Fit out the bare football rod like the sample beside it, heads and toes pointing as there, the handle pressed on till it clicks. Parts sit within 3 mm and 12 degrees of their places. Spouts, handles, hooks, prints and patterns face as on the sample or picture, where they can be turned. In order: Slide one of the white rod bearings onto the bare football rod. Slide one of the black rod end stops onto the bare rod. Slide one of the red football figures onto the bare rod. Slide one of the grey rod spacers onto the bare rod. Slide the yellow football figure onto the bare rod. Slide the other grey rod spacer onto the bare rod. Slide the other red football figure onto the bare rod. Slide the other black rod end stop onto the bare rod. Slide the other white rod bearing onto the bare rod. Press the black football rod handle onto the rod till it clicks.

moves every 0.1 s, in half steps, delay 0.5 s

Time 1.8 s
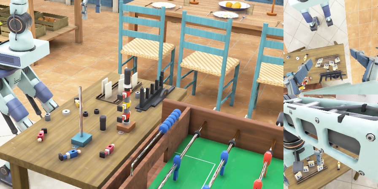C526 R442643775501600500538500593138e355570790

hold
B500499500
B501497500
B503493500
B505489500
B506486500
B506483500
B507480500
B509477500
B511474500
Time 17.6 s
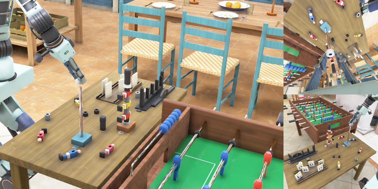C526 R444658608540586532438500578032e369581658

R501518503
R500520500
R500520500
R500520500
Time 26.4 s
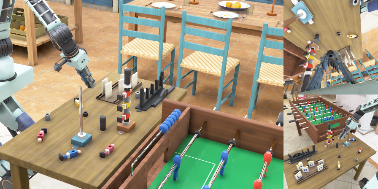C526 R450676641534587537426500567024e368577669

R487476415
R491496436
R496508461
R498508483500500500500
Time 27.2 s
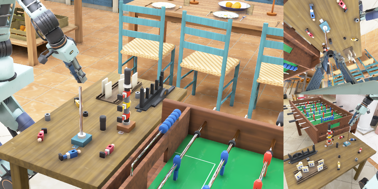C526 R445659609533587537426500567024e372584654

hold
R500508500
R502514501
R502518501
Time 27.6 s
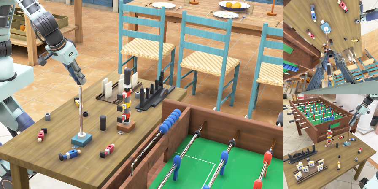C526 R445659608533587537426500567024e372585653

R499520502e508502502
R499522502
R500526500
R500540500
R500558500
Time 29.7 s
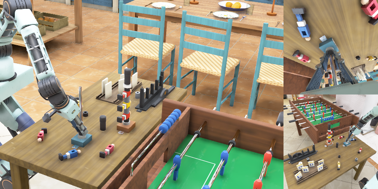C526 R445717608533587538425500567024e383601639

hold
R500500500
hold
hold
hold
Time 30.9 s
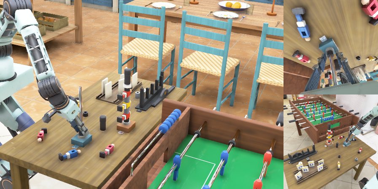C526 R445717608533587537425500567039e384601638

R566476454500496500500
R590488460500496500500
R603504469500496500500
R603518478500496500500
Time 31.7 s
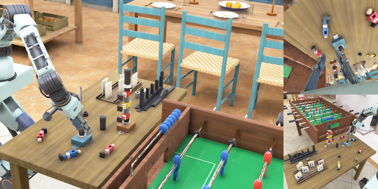C526 R451705591532587538423500564043e386609632

R507516504
hold
hold
R500500500
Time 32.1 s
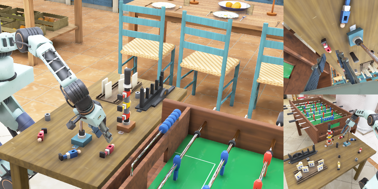C526 R472714588530587540421499561043e397634627

R500502500
R501508503
R502516505
R505530507500502500500
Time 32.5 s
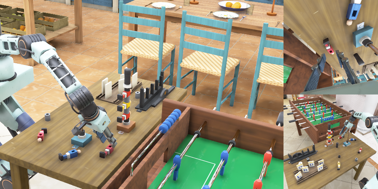C526 R473717589531587540421500561043e398634627

R507538508
R505532507500502500500
R504520505
R501510503
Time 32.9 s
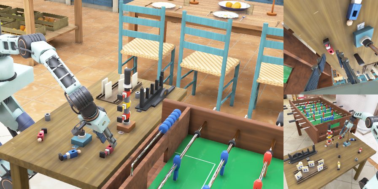C526 R474718589531587540421500561043e398634627

hold
R500500500
R500500500500500500460
R500500500500500500460
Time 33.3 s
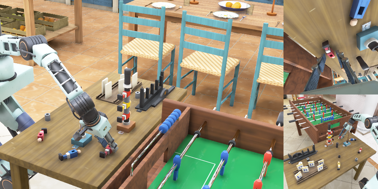C526 R475724591531586539422500562043e399636627

R500500500500500500460
hold
hold
hold
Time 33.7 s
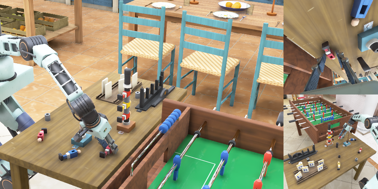C526 R475726591532586539422500562043e399636627

hold
hold
R500488500
R497472501e505484507
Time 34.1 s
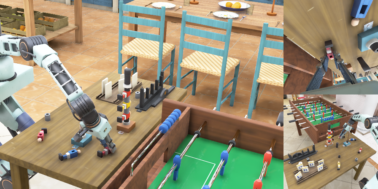C526 R475726591532586539422500562020e399636627

R495446502500496500500
R492426507500494500500
R486410509500494500500
R480404512502492501500
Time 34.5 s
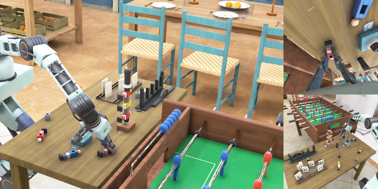C526 R475726591531586539422500562020e399636627

R476402514502490501500
R474400515502492501500
R470402518502492501500
R467406519502492501500
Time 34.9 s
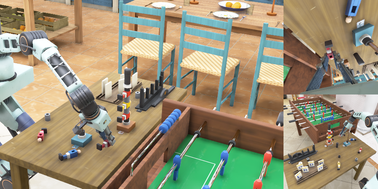C526 R473712592531587540420501560020e397627630

R464406519502492501500
R459408521502490501500
R453414524502490501500
R450420530500492500500
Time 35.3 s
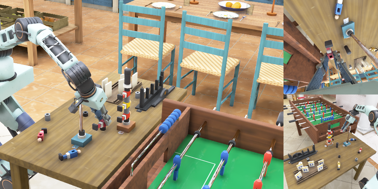C526 R468691595528586542417500556020e393615634

R443438533500492500500e467444539
R442460532501492503500
R454486525
R471502516
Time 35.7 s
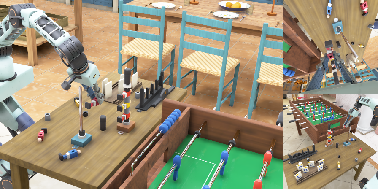C526 R461673599526586543414500551020e388606637

R486508509502498501500
R496504503500498500500
hold
hold
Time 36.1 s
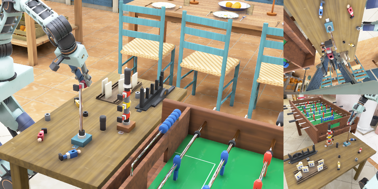C526 R448658606523586545411500546020e379592646

R502504501501500503500
R502510501503500504500
R502514501503500504500
R500516500
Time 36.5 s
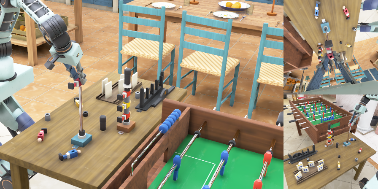C526 R445659608522586545411499545020e378591647

R500518500
R500524500
R500536500
R500550500
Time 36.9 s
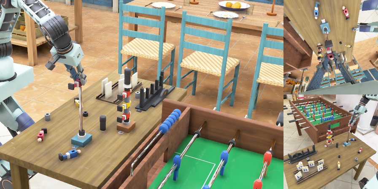C526 R445661608520586546411497545020e379592646

R503570499
R502588501
R500598500
R500602500
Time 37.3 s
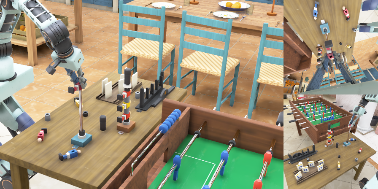C526 R445666608520586546411497545020e380593646

R500600500
R500596500e521532482
R500582500e520530484
R500564500e515524485
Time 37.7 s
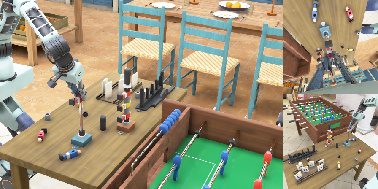C526 R445679608520586547411497545020e381595644

R500540500
R500524500
R500510500
hold
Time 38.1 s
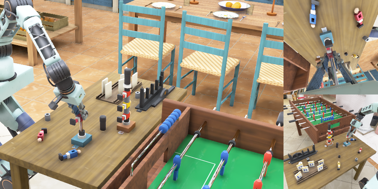C526 R445704608520586547411496545020e386604638

hold
R500502500500500500515
hold
hold
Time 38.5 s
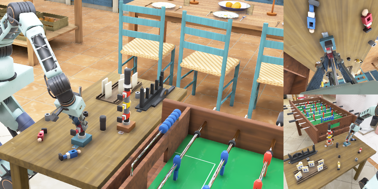C526 R445712608520586546411497545020e387606637

hold
hold
hold
hold
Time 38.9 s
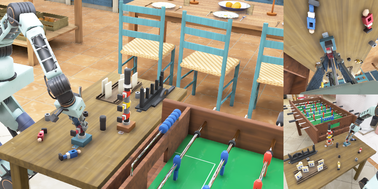C526 R445712608520586546411497545024e387606637

hold
R495492488
R488482475
R479468459
R467458452500500500512
R451460473500498500500
R438468505
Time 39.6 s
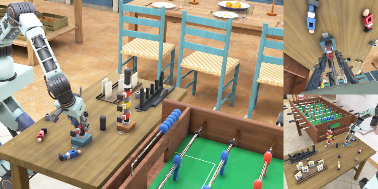C526 R445712607520586546411497545035e387606636

R430478542499498497500
R426490569499496497500
R427500584500494500500
R433506586e469448554
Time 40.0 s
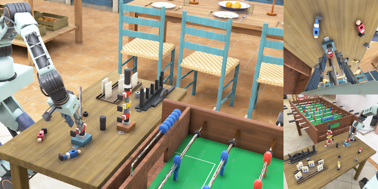C526 R439705599520586546411497545037e384606634

R435512590500496500500e471454553
R439518592500494500500
R442524589
R447530590500496500500
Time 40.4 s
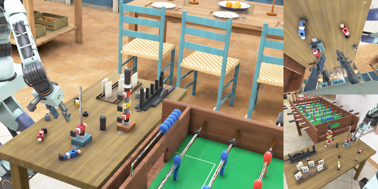C526 R422701612520586546409499542047e373591643

R454538584500496500500
R463544573500496500500
R479540548
R491530525500498500500
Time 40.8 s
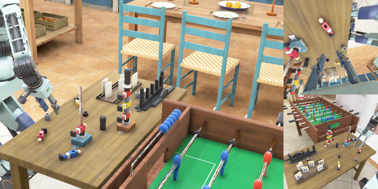C526 R408705632520587546408500540047e366582654

R500516509
hold
R500500500
hold
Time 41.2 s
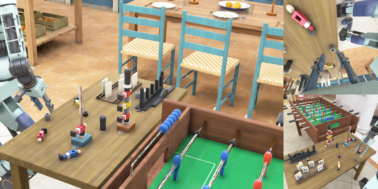C526 R400714647519587546407500538047e364580657

hold
R501508503
R502518505
R503530511
R505538512
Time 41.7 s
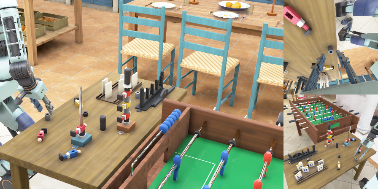C526 R400716649519587546407500537047e365580656

R503532511
R502520505
R501510503
hold
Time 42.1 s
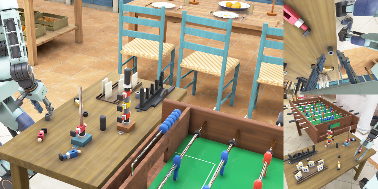C526 R400719649519587546407500537047e365581655

hold
R500500500500500500460
R500500500500500500460
R500500500500500500460
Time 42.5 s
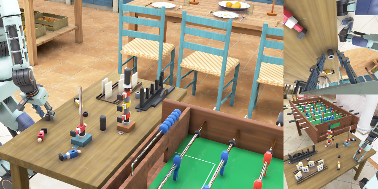C526 R401725651519587546407500537047e368584651

R500500500500500500460
hold
hold
hold
hold
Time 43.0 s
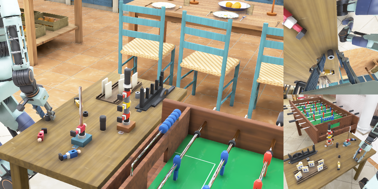C526 R401725652519587546407500537040e368585650

hold
hold
R501488498
R505472496500504500500
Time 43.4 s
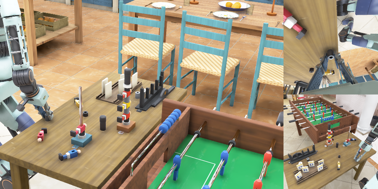C526 R401725652519587546407500537023e368585650

R514450487500514500500
R526432478500522500500
R538422468502528501500
R544420460502534501500
R549418456501536498500
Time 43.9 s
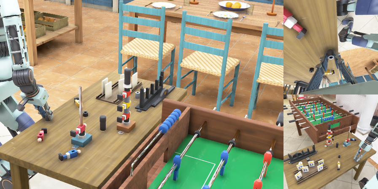C526 R401723651519587546407500538023e367583653

R550420454501534498500
R551422452502534501500
R552422451500534500500
R551424452500534500500
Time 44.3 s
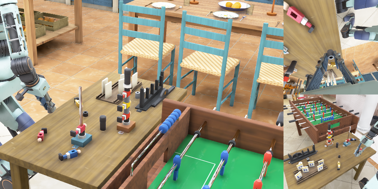C526 R406710647525587543414500551023e362578661

R551424452501534498500
R552424451501536498500
R550422450500536500500
R548422449500534500500
